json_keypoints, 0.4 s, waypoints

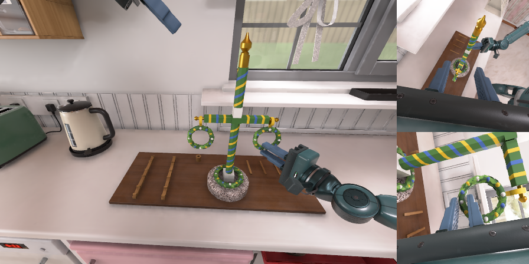R 491 -203 178, 87 49 -2, 2 1 100, 16. L 503 53 487, 14 -70 -70, -98 -20 0, 44. Base. Head 0 31. Camera 119 0 461, 86 0 -51, 0 -100 0
{"right": {"points": [385.8, -261.8, 181.1, 490.2, -203.6, 159.9, 491.0, -203.2, 196.4]}, "left": {"points": [486.2, 136.9, 570.9, 471.5, 46.5, 487.0, 534.6, 59.4, 486.7]}, "base": [0.0, 0.0, 0.000], "head": [0.001, 0.539]}

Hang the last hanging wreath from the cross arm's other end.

{"right": {"points": [385.8, -262.0, 181.2, 490.0, -204.0, 150.6, 491.2, -203.4, 206.1]}, "left": {"points": [486.3, 136.8, 571.0, 471.5, 46.4, 487.0, 534.6, 59.3, 486.7]}, "base": [0.0, -0.1, 0.000], "head": [0.002, 0.537]}
